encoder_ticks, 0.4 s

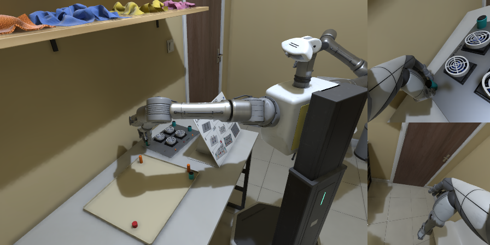R joints -14 85 52 127 91 -91 31, 427 -522 362, 0 0 -100, 100 0 0, 104, tips 9 -10 133, 25 112 135, 7 113 135, -11 113 131. L joints 65 89 -96 81 -85 21 -163, 614 558 38, 0 0 -100, -99 -13 0, 21, tips 15 -31 134, 26 -68 135, 6 -68 135, -11 -46 60. Torso joints 662. Base. Camera -539 856 819, 78 -38 -49, -46 -89 -5
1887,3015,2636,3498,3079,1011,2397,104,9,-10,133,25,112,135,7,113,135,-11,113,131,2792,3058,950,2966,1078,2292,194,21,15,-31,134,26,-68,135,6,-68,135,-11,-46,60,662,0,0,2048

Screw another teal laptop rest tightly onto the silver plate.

1887,3015,2636,3498,3079,1011,2396,104,9,-10,133,25,112,135,7,113,135,-11,113,131,2847,3049,920,2996,878,2352,491,24,15,-29,134,25,-71,135,6,-71,135,-11,-46,61,662,0,0,2048
